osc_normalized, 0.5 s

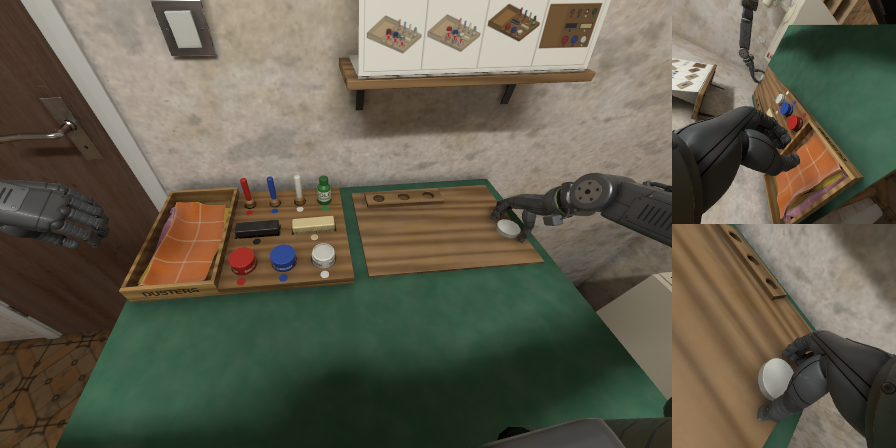R 490 -524 820, 0 0 -100, 98 18 0, 73, tips 13 -3 104, 18 82 106, 4 82 105, -11 82 102, -23 82 89. L 455 298 1001, 28 -2 -96, 9 100 1, 19, tips 16 -28 105, 18 -60 105, 3 -60 105, -10 -61 102, -23 -62 92. Base. Head -12 46. Camera 131 -17 1299, 68 -14 -72, -20 -98 0

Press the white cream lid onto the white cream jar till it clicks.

[0.000, 0.000, 0.000, 0.000, 0.000, 0.000, -0.51, 0.000, 0.049, 0.000, 0.000, -0.030, 0.000, 0.000, -0.039, 0.000, 0.000, -0.027, 0.000, -0.002, -0.023, 0.013, 0.000, 0.000, 0.000, 0.000, 0.000, 0.000, 0.54, 0.000, 0.000, 0.000, 0.000, 0.000, 0.000, 0.000, 0.000, 0.000, 0.000, 0.000, 0.000, 0.000, 0.000, 0.000, 0.000, 0.000, 0.000, 0.000, 0.000]
